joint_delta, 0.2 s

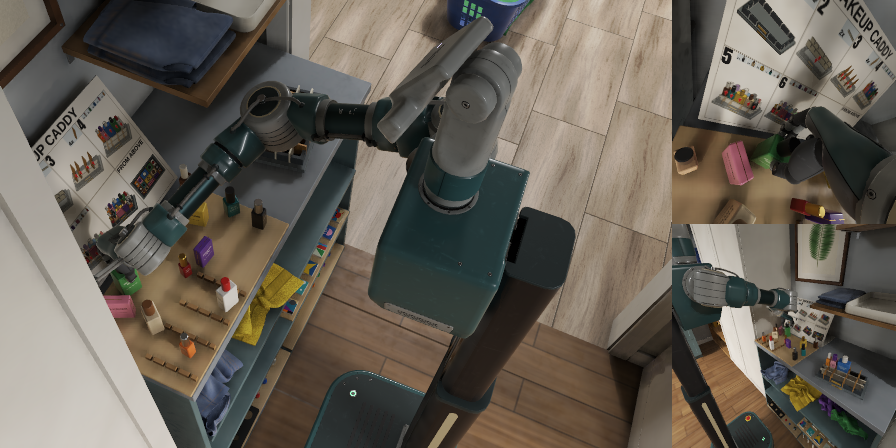R joints 71 4 -103 69 38 -77 105, 609 75 87, 0 0 -100, 91 -42 0, 34, tips 15 21 124, 24 70 125, 6 71 125, -10 40 65, -22 39 59. Torso joints 867. Base. Camera 42 571 1321, 15 -52 -84, -93 -36 6

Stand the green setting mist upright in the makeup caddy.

R500500500500500500500484t501514497i499493499m500494498r500500497l501500497 B500500500
